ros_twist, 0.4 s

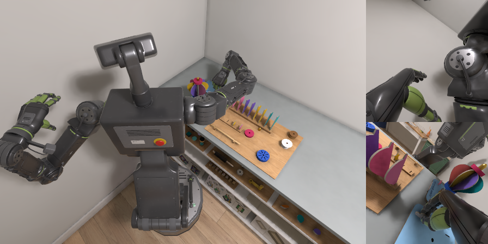R 457 -365 43, -4 2 -100, -74 67 4, 1, tips 15 37 125, 24 53 126, 7 53 126, -10 41 63, -21 39 57. L 10 343 374, 69 14 -71, -73 17 -66, 96, tips 15 12 123, 21 -106 124, 4 -106 125, -13 -107 122, -28 -104 102. Base. Camera -441 -162 879, 61 3 -79, 0 -100 -4

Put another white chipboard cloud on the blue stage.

right_twist: {linear: {x: 0.000, y: 0.000, z: 0.000}, angular: {x: 0.00, y: 0.00, z: 0.00}}
right_gripper: {position: 0.014}
right_thumb: {thumb_x: 0.000, thumb_y: -0.013, thumb_z: 0.001}
right_index: {index_x: 0.000, index_y: 0.021, index_z: 0.000}
right_middle: {middle_x: 0.000, middle_y: 0.020, middle_z: 0.001}
right_ring: {ring_x: 0.000, ring_y: 0.000, ring_z: 0.003}
right_little: {little_x: -0.001, little_y: 0.000, little_z: 0.004}
left_twist: {linear: {x: 0.000, y: 0.000, z: 0.000}, angular: {x: 0.00, y: 0.00, z: 0.00}}
left_gripper: {position: 0.096}
left_thumb: {thumb_x: 0.000, thumb_y: 0.000, thumb_z: 0.000}
left_index: {index_x: 0.000, index_y: 0.000, index_z: 0.000}
left_middle: {middle_x: 0.000, middle_y: 0.000, middle_z: 0.000}
left_ring: {ring_x: 0.000, ring_y: 0.000, ring_z: 0.000}
left_little: {little_x: 0.000, little_y: 0.000, little_z: 0.000}
cmd_vel: {linear: {x: 0.000, y: 0.000}, angular: {z: 0.000}}
